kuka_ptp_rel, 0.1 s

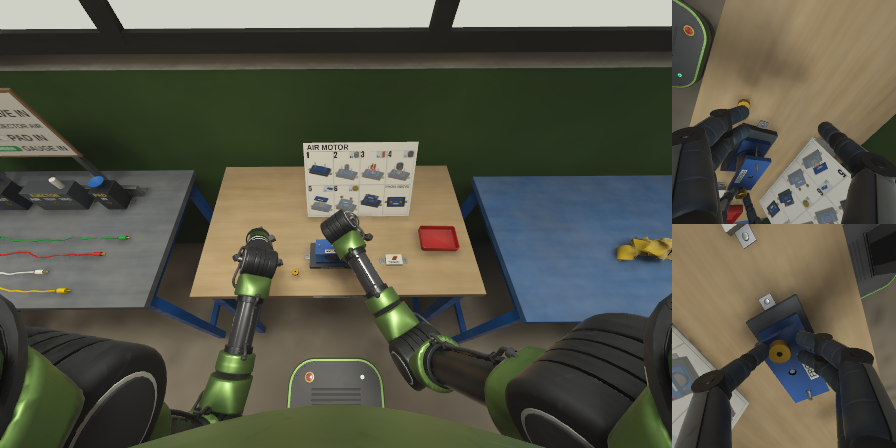R joints -29 8 92 -31 -75 -127, 526 -35 109, -1 0 -100, -92 38 1, 30, tips 0 -25 146, 12 22 147, -12 22 147. L joints -8 -16 119 -29 -53 -136, 486 211 152, 31 -1 -95, 86 43 28, 75, tips 0 47 145, 12 -46 146, -12 -46 147. Torso joints 816. Base. Head 0 58. Camera 104 -1 927, 53 0 -85, 0 -100 0

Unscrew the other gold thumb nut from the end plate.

R: GRIP(27.9)
L: GRIP(76.1)
